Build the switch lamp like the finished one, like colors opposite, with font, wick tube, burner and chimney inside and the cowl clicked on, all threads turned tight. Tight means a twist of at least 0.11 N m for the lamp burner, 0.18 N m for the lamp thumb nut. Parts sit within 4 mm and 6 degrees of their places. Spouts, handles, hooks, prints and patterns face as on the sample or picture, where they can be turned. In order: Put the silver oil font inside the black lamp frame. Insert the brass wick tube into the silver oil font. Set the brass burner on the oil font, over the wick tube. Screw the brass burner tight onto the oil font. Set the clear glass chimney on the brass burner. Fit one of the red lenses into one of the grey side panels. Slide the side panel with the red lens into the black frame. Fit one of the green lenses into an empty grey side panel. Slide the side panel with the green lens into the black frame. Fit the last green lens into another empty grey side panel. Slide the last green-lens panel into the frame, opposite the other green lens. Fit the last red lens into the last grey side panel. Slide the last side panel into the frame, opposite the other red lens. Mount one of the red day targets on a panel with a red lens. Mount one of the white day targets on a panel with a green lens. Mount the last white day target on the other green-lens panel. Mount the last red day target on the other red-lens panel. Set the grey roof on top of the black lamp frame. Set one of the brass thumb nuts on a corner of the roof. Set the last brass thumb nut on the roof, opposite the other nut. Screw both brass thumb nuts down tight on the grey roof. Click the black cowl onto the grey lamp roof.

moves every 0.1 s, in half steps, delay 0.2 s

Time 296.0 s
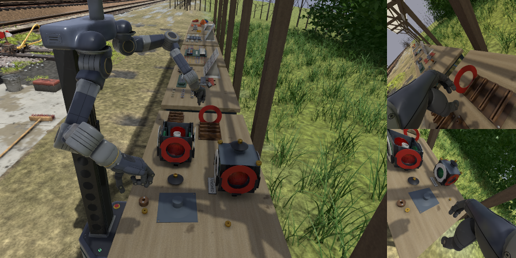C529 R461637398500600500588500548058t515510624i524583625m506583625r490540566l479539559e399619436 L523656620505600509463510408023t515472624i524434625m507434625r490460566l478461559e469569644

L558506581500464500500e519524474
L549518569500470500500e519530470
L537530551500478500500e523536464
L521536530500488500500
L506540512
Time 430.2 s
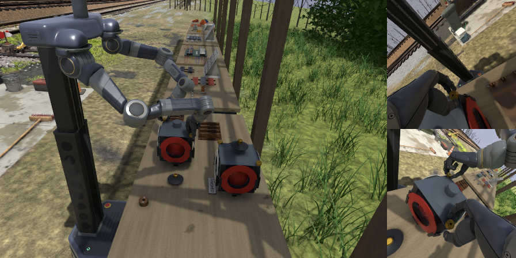C529 R507660521500600501456499590032t515523625i523570625m506570625r490540566l478539560e450607466 L469659561500600500600500495017t516469624i524436625m506437625r490458556l478459551e462588623

Lt500480493r500499499l500499500
hold
hold
hold
Rt500505500i500497500m500496500 L496500502500500500500t500484495i499508498m499508497
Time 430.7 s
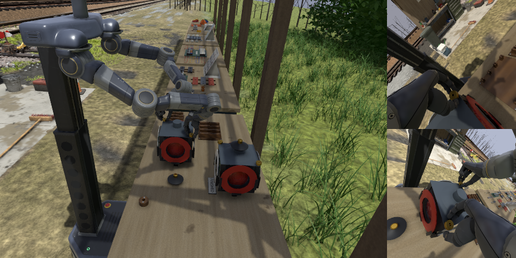C529 R507659521500600501434499576032t515523625i523570625m506570625r490540566l478539560e457600476 L469659561500600500595500468018t515469624i524436625m506437625r490457556l478458551e465586615

Rt500511500i500489500m500489500 Lt500495499i500503499m500503499
Rt500507499i500498500m500498500 L496498502t500501500i500499500m500499500
Rt500501500i500499500m500498500 Lt500502500i500498500m501498500
Rt501507498i500497499m500497499 Lt500502500i500496500m500496500
Rt501516496i499491498m500492498r500501498l501500498 Lt500503500i500495500m500495500
Rt502524492i498488497m499489496r500500497 Lt500504500m500495500r500501504l501502503
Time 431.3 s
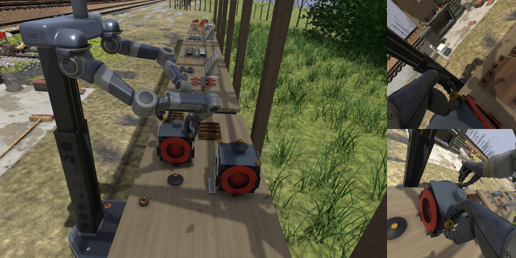C529 R507660521500600501435500576022t515528625i524566625m506566625r490540566l478539560e457600476 L469659561500600500595500468022t515472624i524435625m506436625r490457556l478458551e465586615

Rt503524492i498488497r500500497l501500497 Lr500501503l500501503
Rm499490496r500500497 Lr500502507l500501504
Rt503524492r500500497l501500498 Lr500501504l500501502
Ri498489496r500500497l500500498 L498500502500492500500l501502504e500496502
Rr500500497l500500498 L498500502500454500500r500500502e489506530
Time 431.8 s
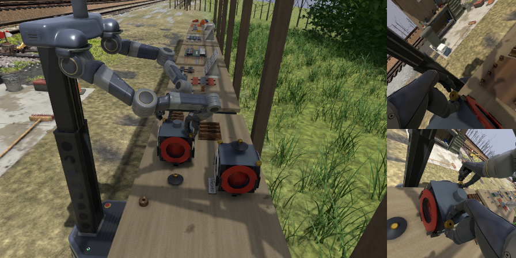C529 R507660521500600501435500576018t514530624i524563626m505563625r490540562l479539557e457600476 L469659561500600500595500468031t515476624i524430625m506430625r490459560l478459554e465586615

R496498502500506500500 L500500502500414500500r500501503l501501503
R496500500498546500500r500501497l500501498 L498500504500394500500r500500502e458526581
R494500500498588500500 L498498504500390500500r500500502
R494500500500608500500e420568420 L496498502500390500500l500499501e438522591
R494500500502610500500r499501499l500501498 L496498500500390500500
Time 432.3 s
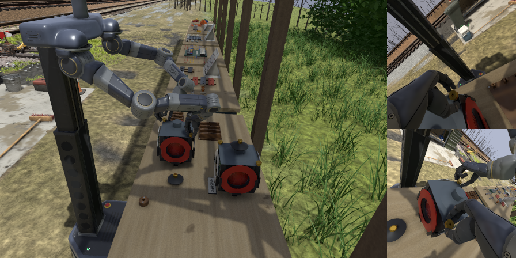C529 R507660521500600500446500584017t515531625i524563625m505562625r490540559l479540554e454603472 L469660561500600500598500521031t515476624i524430625m506430625r490460565l479462559e460589626

R494500500502610500500 L496498500500392500500e424514581
R494502500500610500500 L496500502500394500500
R494500502500602500500t504523492r500501499l500501499 L496500502500400498500e435496559
R494500502500594500500 L496498500500406498500
R496500502500588500500 L496498500500412500500e443520527
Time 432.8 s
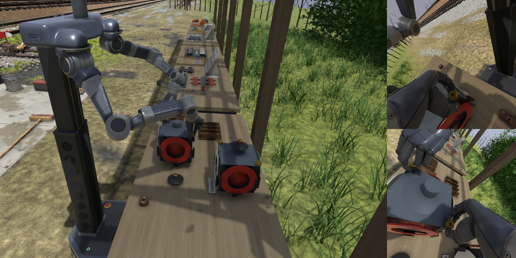C529 R507660521500600500543500590017t514531624i524563625m505563625r490541557l478541551e432620458 L469660562500600501533499594031t515476624i524430625m506430625r490460566l479461560e440594649

R496500502500584500500 L496498498498418500500e438550513
R496500502500584500500 L496500498498418500500
R496500502498586500500 L498500498500416500500
R496500502498590500500 L500500498502412500500
R496500502498576500500 L500498500502404498500
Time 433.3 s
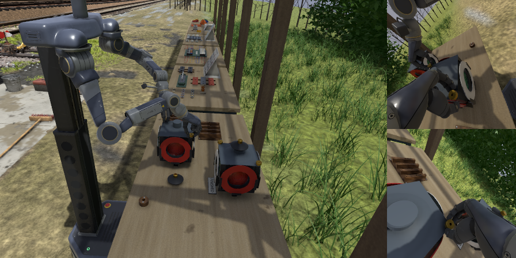C529 R507660521500600502596499530017t513531624i524563625m505563625r490542556l478542551e422630465 L468660562500600500454500589031t515476624i524430625m506430625r490460566l479461560e424602656

R496500502498540500500 L500498500502396498500
L498498500502412500500
Rt506522492i498488496m500488495r500501500 L496500500502452500500
hold
hold
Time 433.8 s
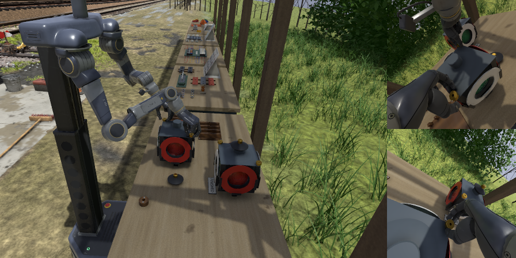C529 R507660521501600501598499479017t513531624i524563625m505564625r490542556l478542551e425631473 L469659561500600499403500523031t515476624i524430625m506430625r490460566l479461560e409628636

hold
hold
Rt503518494i499490497m500491496 Lt500497500i500503500m500503500
Rt501507498i499496499m500497499 Lt500489500i500511500m500511500
R496498502t500499500i500501500m500501500 Lt500495499i500502500m500502499
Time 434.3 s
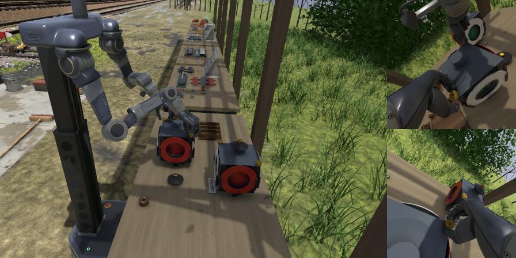C529 R507660521501600500598499479017t515531624i523564625m505563625r490543556l478542551e425631473 L469659561500600500401500517031t515476624i524430625m506430625r490460566l479461560e408630634

Rt500498500i500502500m500502500 Lt500499500i500501500m500502500
Rt500497500i500503500m500503500 Lt500495499i499504499m500504499
Rt500496500i500504500m500504500 Lt501486497i499509498m499509498r500500497l500500498
Rt500494500i500505500m500505500r500500503l500499501 Lt502478493i498513497m499512496l501500497
Rt500496500i500502500m501504500r500499504l501498505 Lt502479492i498513496m499512495r500500497
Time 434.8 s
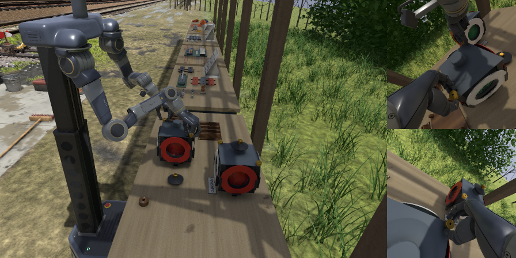C529 R506660521501600500598500479023t515529624i524566626m505566625r490543556l478542551e425631474 L469659561500600500401500517022t515471624i524434626m507435626r490460566l479461560e408630634

Rm501501500r500498507l500498504 Lt502481494m500510496r500500497l501499497
Rr500499504l501498506 Lt502485496i498510497m500508497r500500497
Rr500500503 Ll500500498
Rr500500502l501499504 Lr500499497l500500498
R498498500500496500500r500500502e504496492 L496500500500504500500t502485495l500500498
